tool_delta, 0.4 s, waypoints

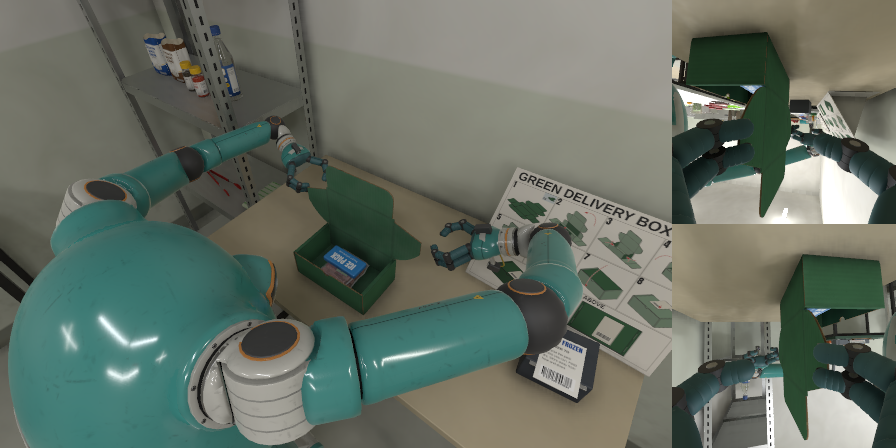R 193 636 574, -79 42 44, -48 1 -88, 46, tips 0 -32 129, 12 31 131, -12 31 131. L -103 637 826, 55 43 -72, 79 1 61, 48, tips 0 33 132, 12 -32 131, -12 -32 132. Base. Camera 1573, -5 70 72, 100 7 0

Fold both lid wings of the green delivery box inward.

R501500500500500500501t500499500i500500500m500500499 L501501499500500500489t500493498i500507497m500507497 B500500500
